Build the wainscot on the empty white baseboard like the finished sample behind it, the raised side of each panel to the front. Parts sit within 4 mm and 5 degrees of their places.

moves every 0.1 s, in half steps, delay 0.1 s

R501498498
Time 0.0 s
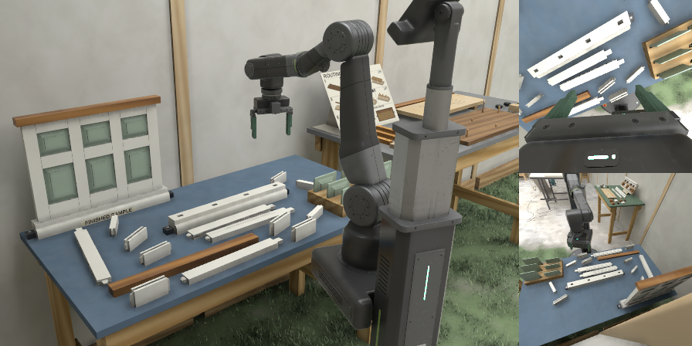C522 R509632669500600500595500530110e557544595

R501496498
R501486498e500488500
R503474500e500472500
R503462500e500462500
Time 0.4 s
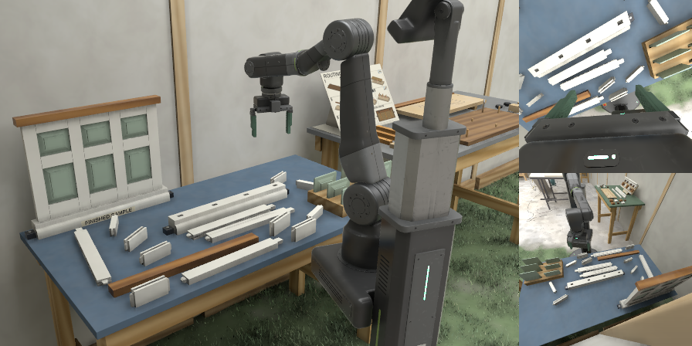C522 R509629669500600500595500530110e557543595

R501454498e501460498
R501448498e502460497
R501452498e501460498
R500458500e500460500
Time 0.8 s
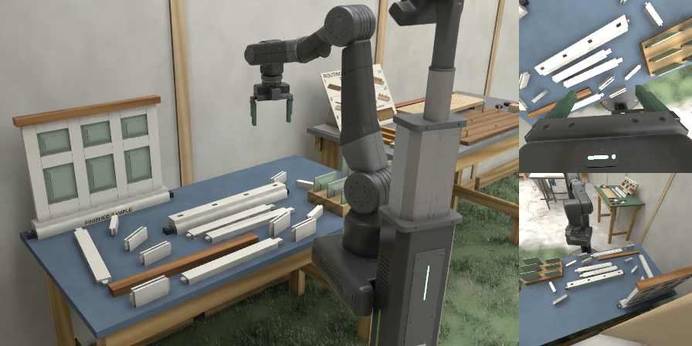C522 R509619669500600500595500530110e557534594

R500464500e499460502
R503462500e500460500
R503458500e500460500
R501458498e500460500
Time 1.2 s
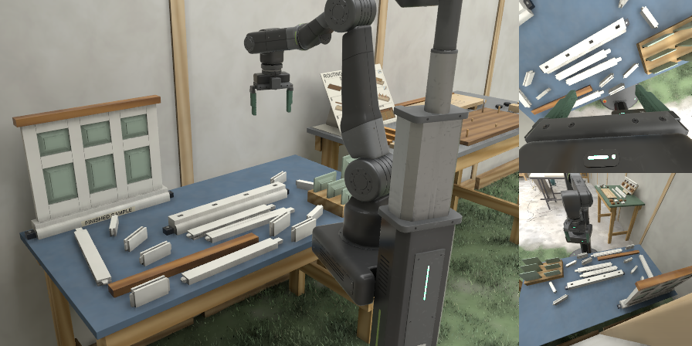C522 R509611669500600500595500530110e557526595

R501460498e500460500
R501460498e500460500
R503460500e500460500
R501460498e500460500
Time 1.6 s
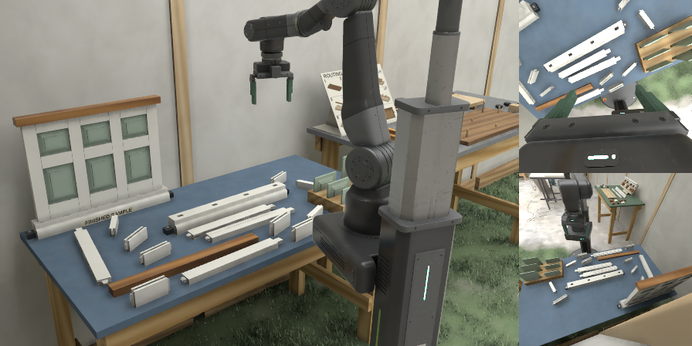C522 R509602669500600500595500530110e557517595

R501460498e500460500
R501460498e500460500
R503464500e500460500
R503472500e498462503
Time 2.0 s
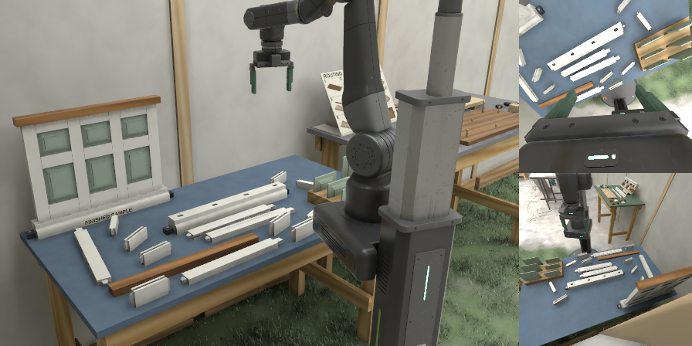C522 R509593669500600500595500530110e557508595

R501486498e499476502
R501496498
hold
hold
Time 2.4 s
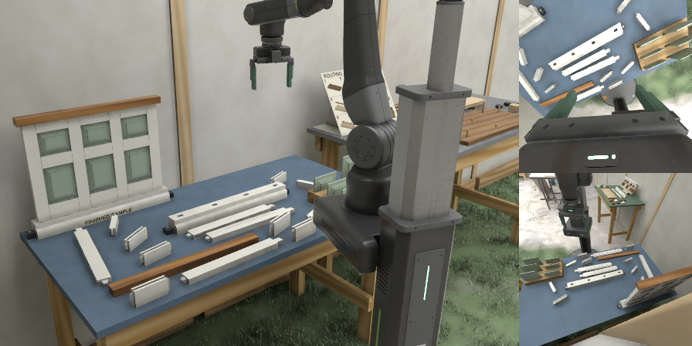C522 R509591669500600500595500530110e557502595

hold
R501496498500500500460
R497486493500500500460
R493480485500500500460
R485490470502504501500
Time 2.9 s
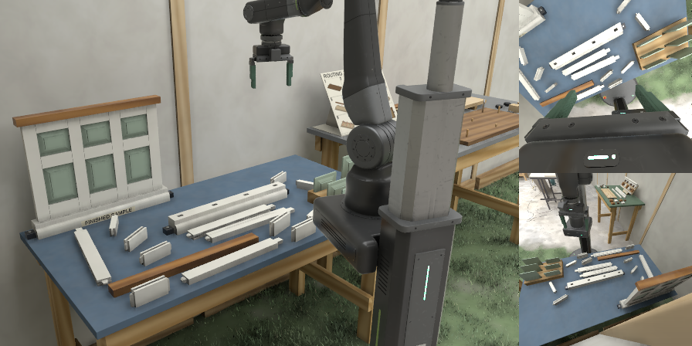C522 R509589668500600500595500530110e557503594

R476506454502508501460
R468528441500512500474
R462544432502514501500
R460556428502518501500
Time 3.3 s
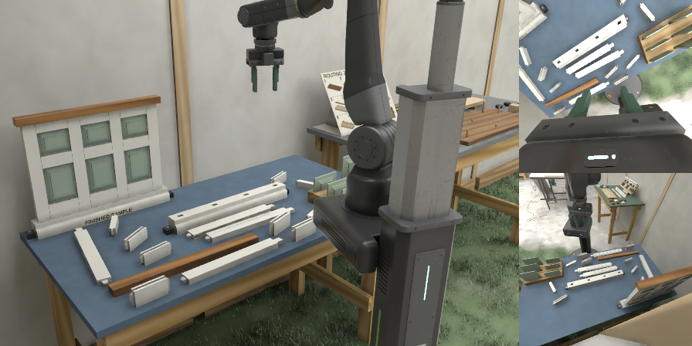C522 R502593657500600501597500523055e558502590

R460560428502522501500
R462566429502524501500
R462568429502524501500
R462568432503526502500
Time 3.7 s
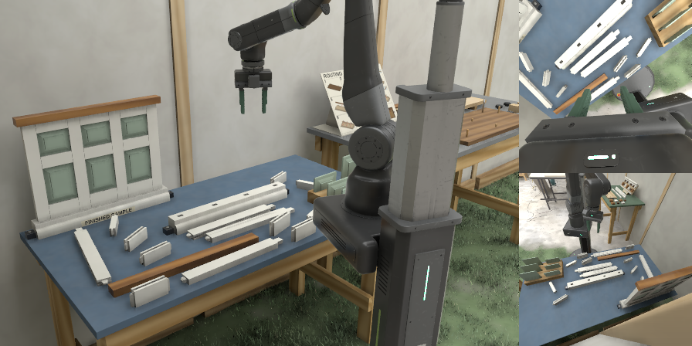C522 R493607642500600503600500507055e555502587

R462568432504528501500
R464568433503528500500
R463570435502528501500
R464570433502528501500
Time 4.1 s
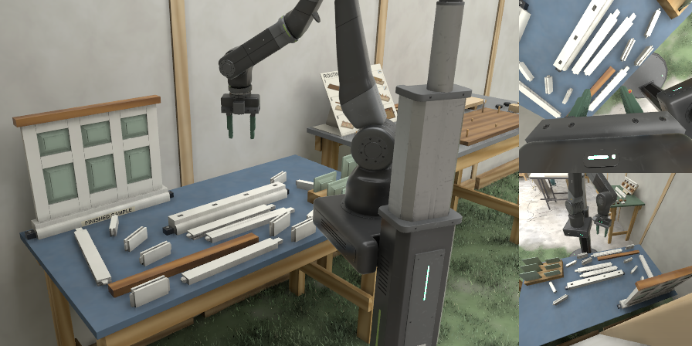C522 R484622627501600506599499486055e545504586

R464570433503530500500
R464572436503530500500
R464572436502530501500
R465570434503530502500
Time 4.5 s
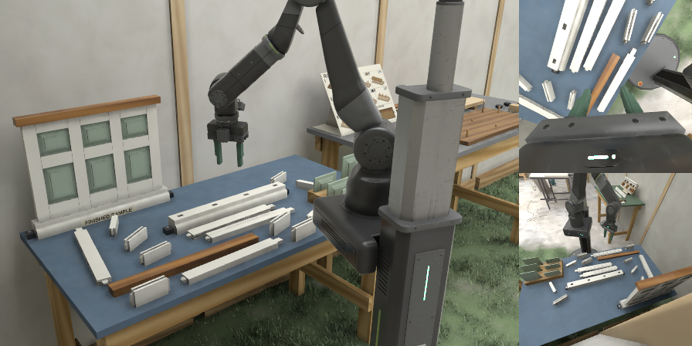C522 R476639612503600507593499464055e531509583

R465570434503528500500
R465572434503528500500
R464572436503528500500
R466572437501526498500
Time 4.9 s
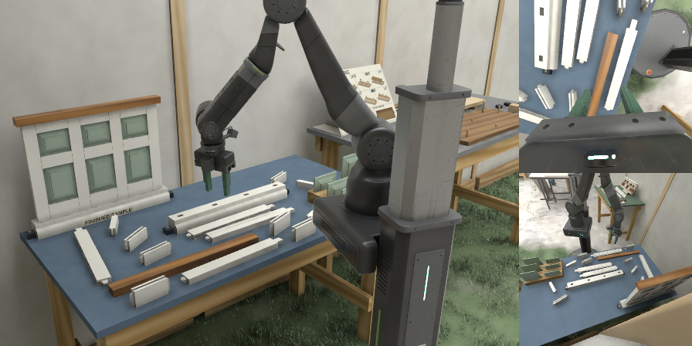C522 R468655597506599509583500445055e515518576

R464572436500524500500
R466574437502522501500
R468574438503522500500
R468572441501520498500
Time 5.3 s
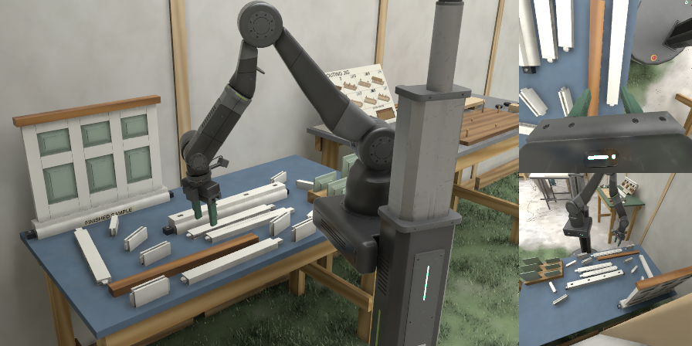C522 R460671583509599510572501430055e500531568

R470566445500516500500
R477556457499512502500
R484546467500506500500
R489532480500502500500
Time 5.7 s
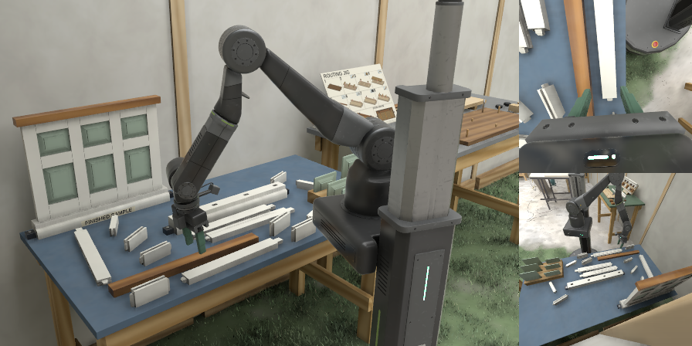C522 R453685572511599509563500423055e490544559

R495520489
R498510496
hold
hold
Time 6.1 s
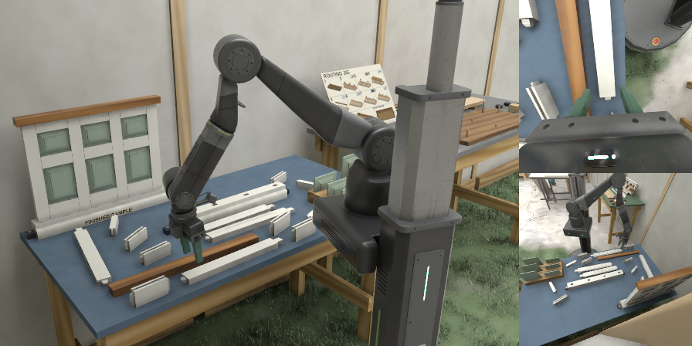C522 R452690570511599509563500422055e487549556

hold
hold
R502498501
R503496502
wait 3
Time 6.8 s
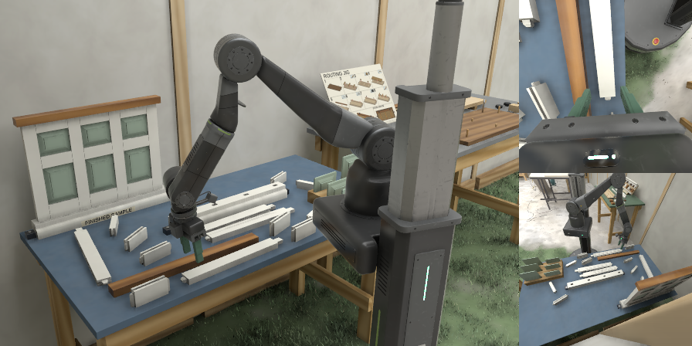C522 R452689570511599509563500422055e487548557

R502512501
R502526501
R503542500
R503552500
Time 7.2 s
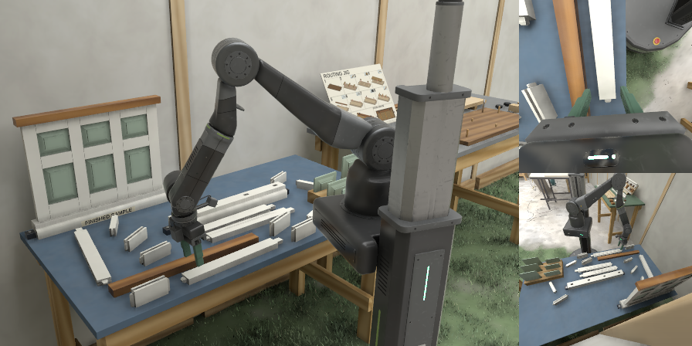C522 R452693570511599509563500422055e485551556

R503552500
R503546500
R503534500
R502522501
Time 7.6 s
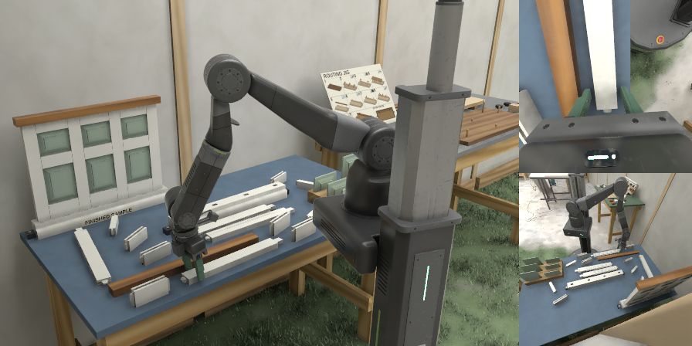C522 R453704570511599509563500422055e481560555

R502510501
hold
R500498500500500500497
R500498500500500500496
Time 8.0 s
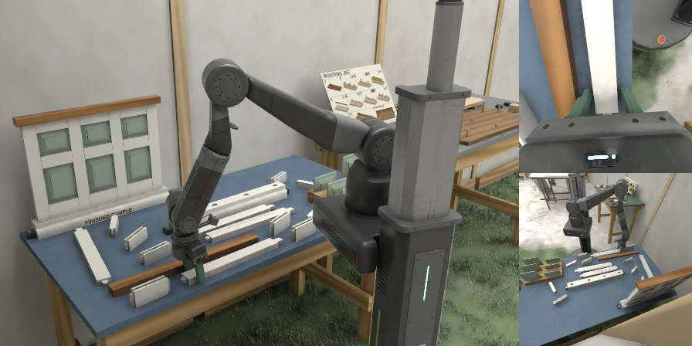C522 R453706570511599509563500422055e479562555

hold
hold
R502500501499500502497
hold
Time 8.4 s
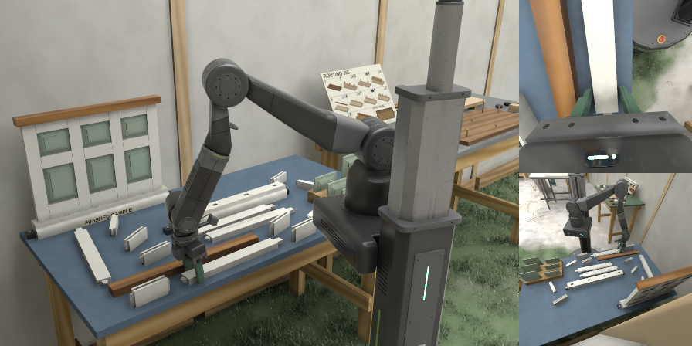C522 R453706570511599509563500422048e479562555

R502498501500500500497
hold
R502500501500500500497
hold
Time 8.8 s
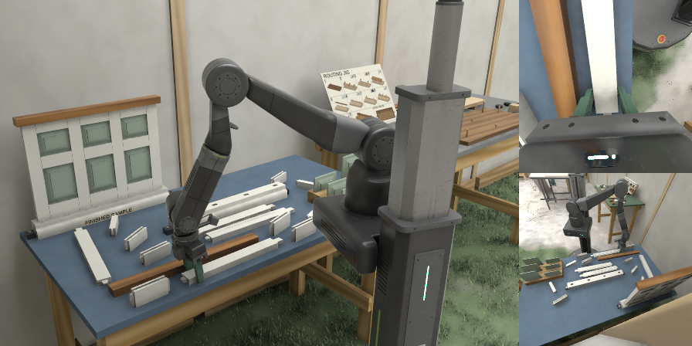C522 R453706570510599509563500422042e479562555

R502498501500500500497
hold
hold
R500488500
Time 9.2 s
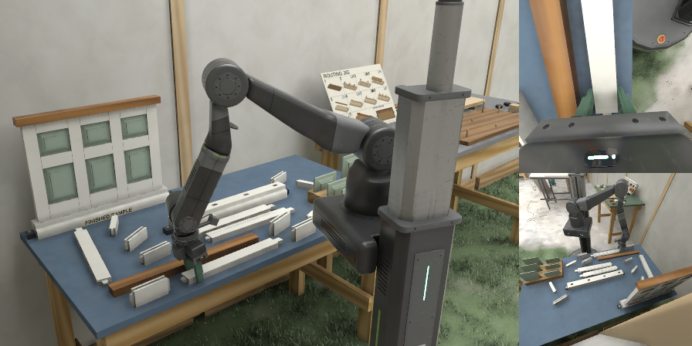C522 R453706570511599509563500422040e479562555

R500474500501500498500
R502462501503500495500
R504452501505500493500
R502436501506500495500
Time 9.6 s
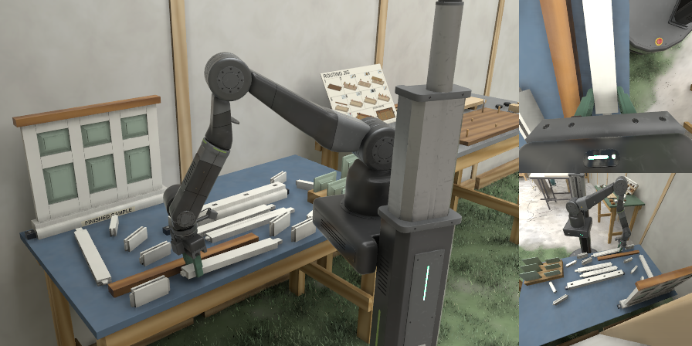C522 R453701570513599510563500422040e481559555

R503424502506500495500
R505414503506500492500
R507408505507500490500
R507404505507500490500
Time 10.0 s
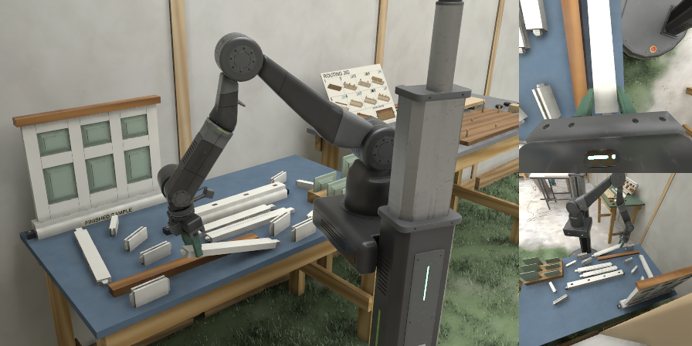C522 R453683570518597515563500422040e488548555

R508402506507500490500
R510402507509500491500
R510402507509500491500
R510402507508500489500
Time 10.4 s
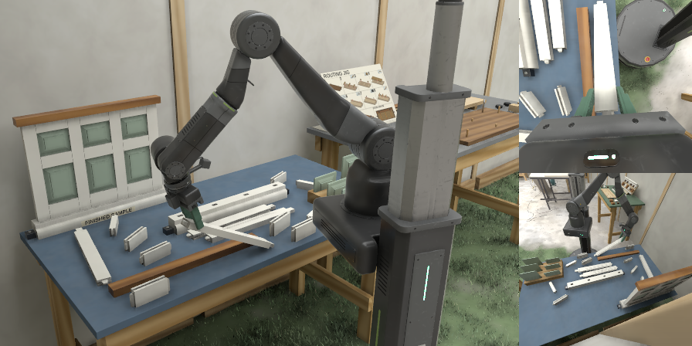C522 R455662572524595520563501422040e497535557

R511402508508500489500
R512406511507500490500
R512410511506500492500
R511424508507500493500
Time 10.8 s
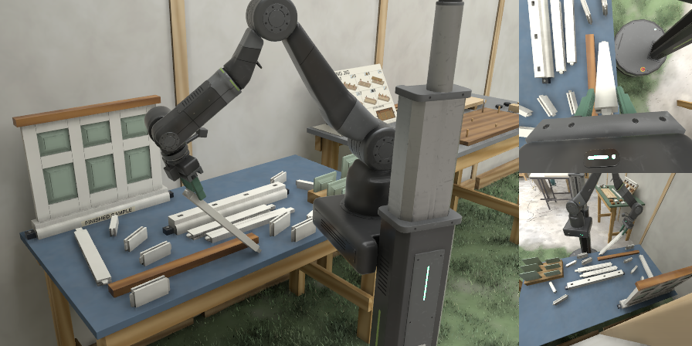C522 R457641573531592525563500422040e506526558

R510442507506500495500
R507462505503500495500
R505472503
R503486502501500498500
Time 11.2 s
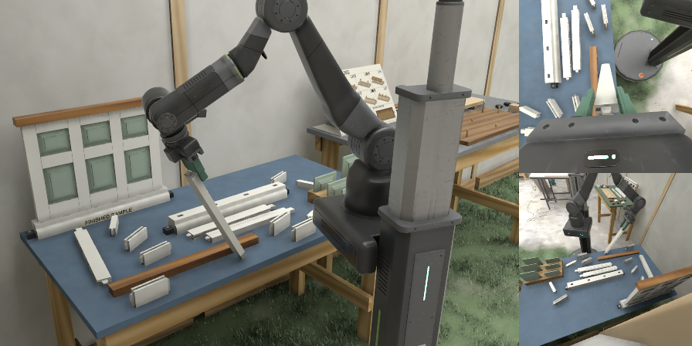C522 R459630574534590528563500422040e512521559

hold
hold
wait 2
R503498502500500500490
R503498502500500500490
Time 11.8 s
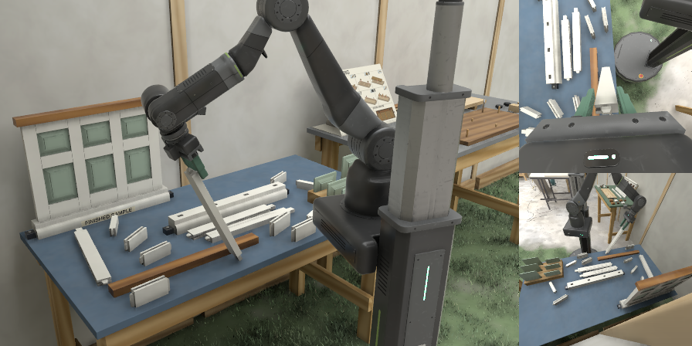C522 R459628575535589529563500422040e513521559

R502500501500500500490
hold
hold
hold
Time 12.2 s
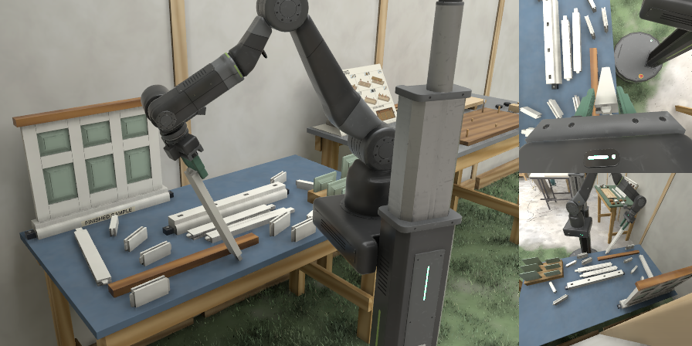C522 R459628575535589529563500422040e512521559

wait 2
R503484502
R504466505
R507446517499496502500
R514434532499490502500
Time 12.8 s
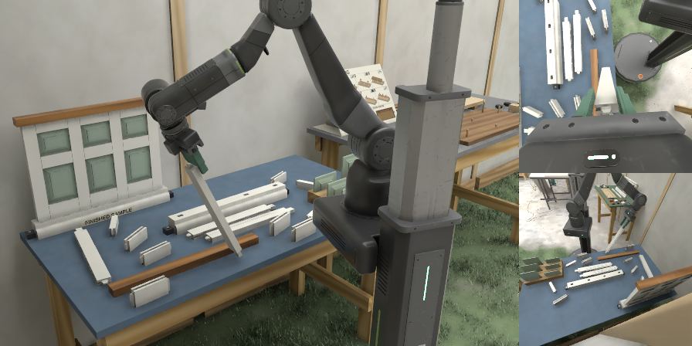C522 R459624575535589529563500423040e514519560

R523432555498484503500
R532436576495478504500
R537448590495474504500
R538460595495472504500
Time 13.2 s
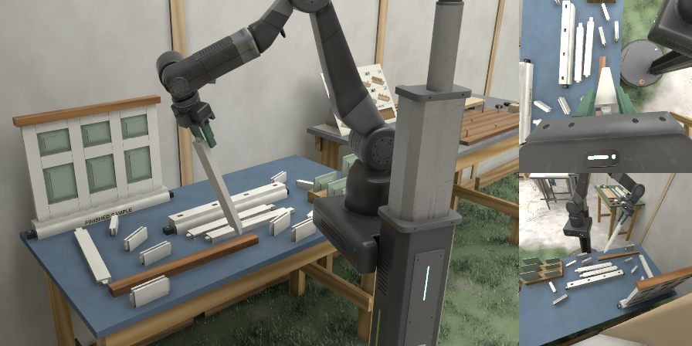C522 R465610589528591530574500432040e526511566

R539470598494470505500
R541476599494468505500
R542480600492466504500
R541484599490464503500
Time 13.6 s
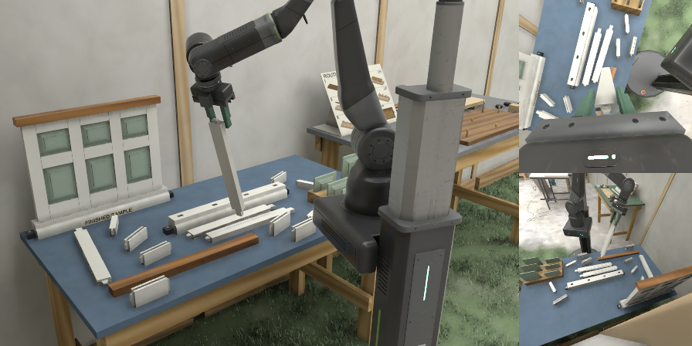C522 R473604610516594531587500451040e541505575

R541488599492464501500
R542492597493464503500
R540494596492464501500
R541494595490464500500
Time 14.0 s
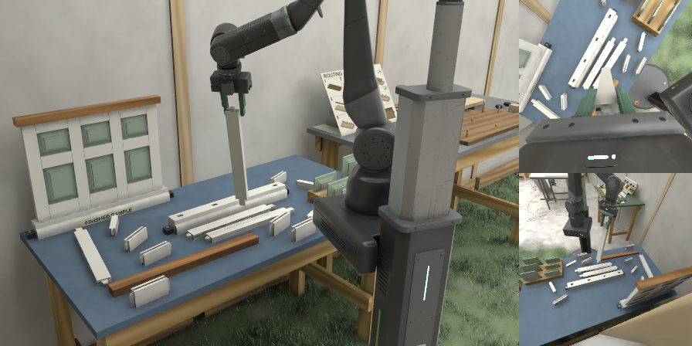C522 R482602632506596527597500477040e551502581

R541496595490464500500
R541496595492464501500
R540498596493464500500
R542498597491462499500
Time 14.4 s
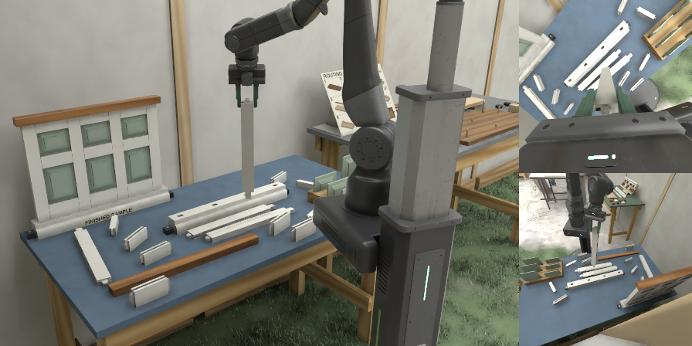C522 R491601653499598520600500505040e554502587

R543500599490462498500
R543500599492464497500
R542500597493466495500
R541500599493468495500
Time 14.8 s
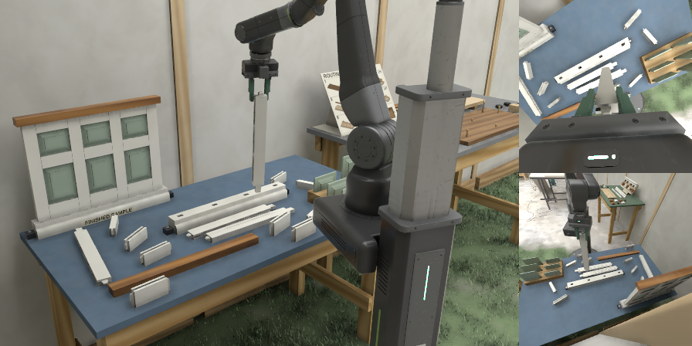C522 R500602675496599511595500532040e551504598

R539504601492470497500
R539506601492472497500
R536508598495474497500
R529510591498476496500
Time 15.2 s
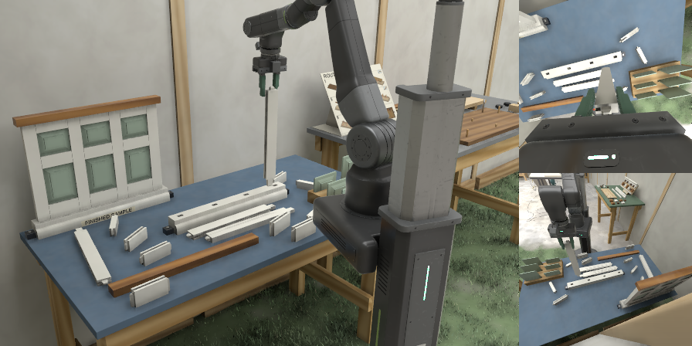C522 R508603698497600504585501552040e547511614

R521514575500484497500
R510516558498492499500
R502514538500496500500
R498510523
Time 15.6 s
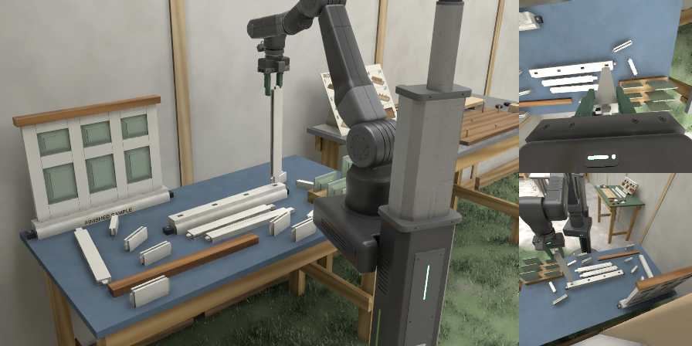C522 R512607714498600502579500561040e543519628

R499504509
R500500500
hold
hold
hold
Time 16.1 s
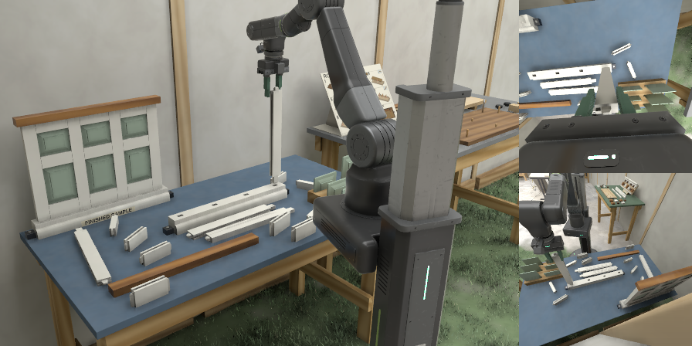C522 R511608716498600503579500561040e542521631

hold
hold
R501498496
hold
R502496497
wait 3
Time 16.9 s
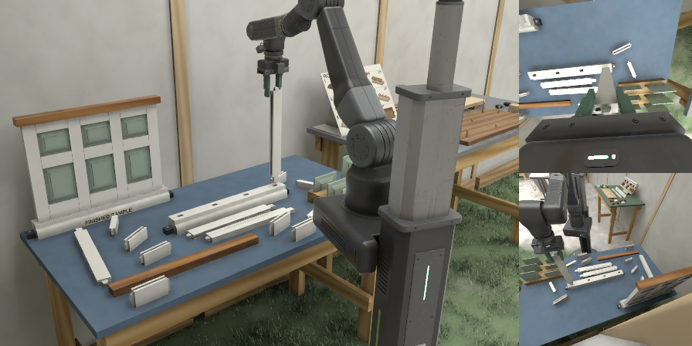C522 R511608716498600503579500561040e543521631

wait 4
R501500496
R500504493
R501504496
R501504498
R501506498
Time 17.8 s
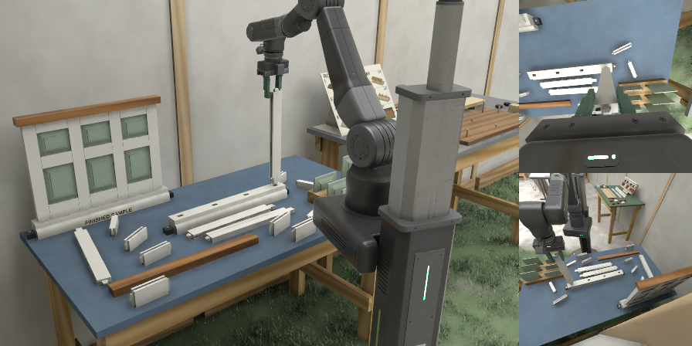C522 R511609715498600503579500561040e542521631

R502508497
R502510497
R501512498
R501516498
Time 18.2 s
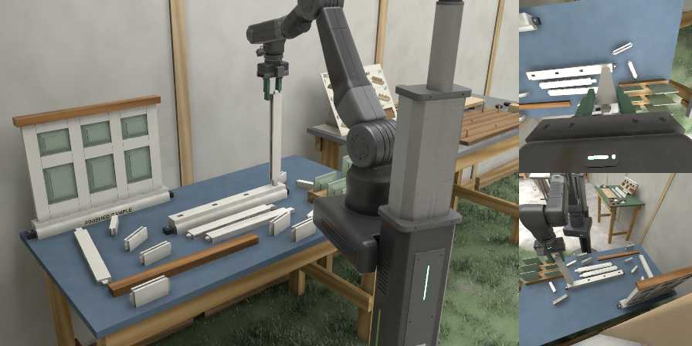C522 R511611715498600503579500561040e542521631

R501520498
R501520498
R501518498
R501514498
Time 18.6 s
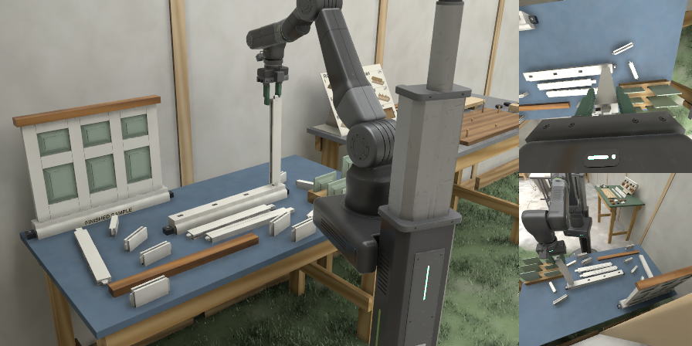C522 R511616715498600503579500561040e541522632

R502510497
hold
R501502498
hold
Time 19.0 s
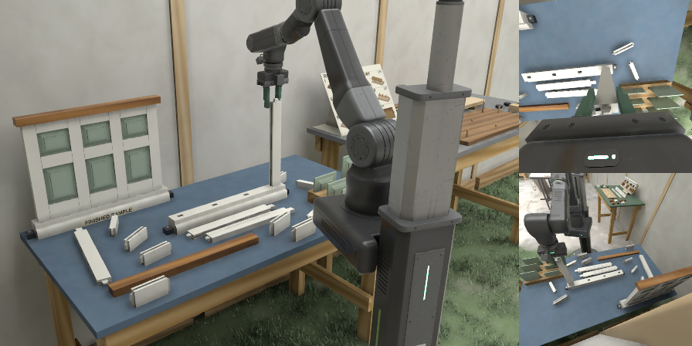C522 R511618715498600503579500561040e541523633

hold
R502502497500500500516
hold
hold
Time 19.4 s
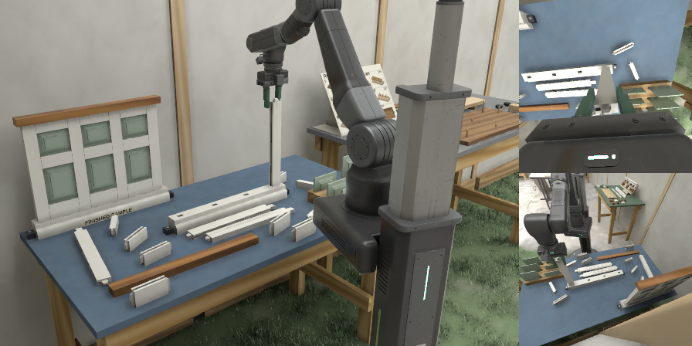C522 R511618715498600503579500561040e541523633

hold
hold
hold
R501496498
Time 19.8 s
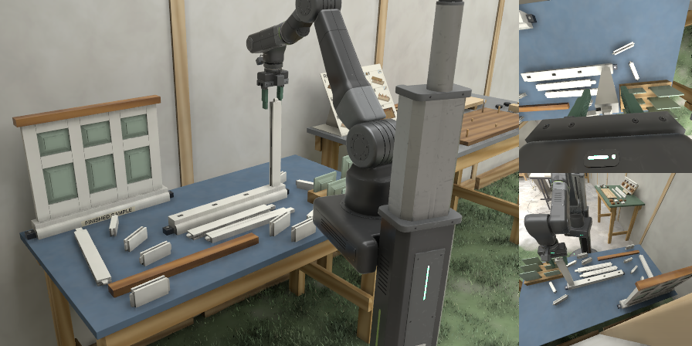C522 R511618715498600503579500561056e541523633

R501482498
R501464498
R503444495
R504434491
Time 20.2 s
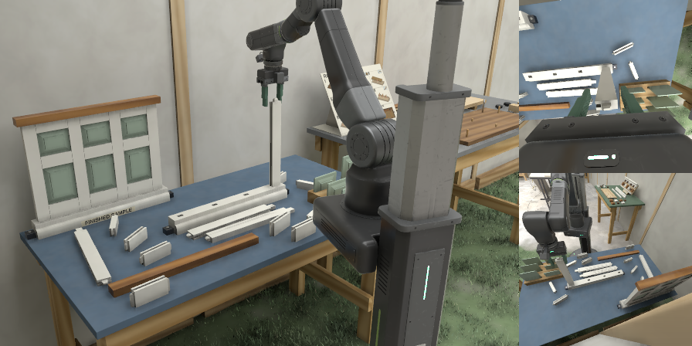C522 R511615715498600503579500561056e541522632

R505446472500494500500
R504468449502486501480
R505496423503474502500
R509518404502464504500
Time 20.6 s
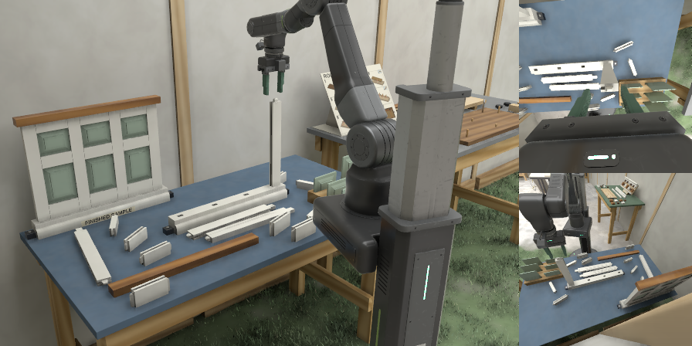C522 R511604709498600503576500565056e545516625

R511538390502454504500
R510550385504446505500
R508558384503440507500
R506564387501436508500
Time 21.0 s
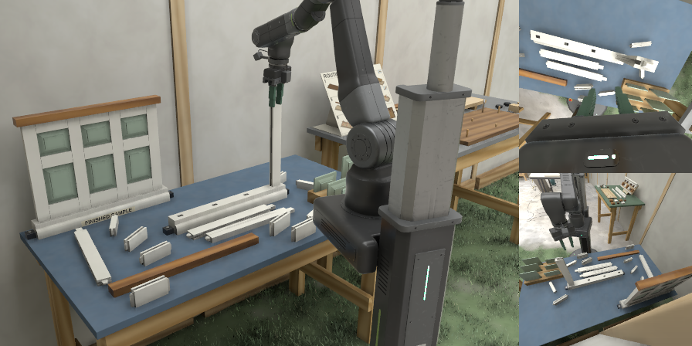C522 R513612686493600504550500587036e550508610

R506572397501434508500
R508580405501434508500
R505590416499434509500
R506600426497434508500
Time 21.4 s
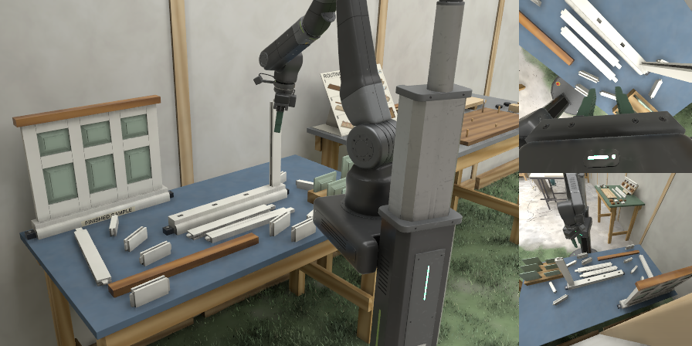C522 R514628663486599501502499600036e552505603

R505608437497434508500
R503616446497434508500
R503620458497436508500
R504622466495442507500
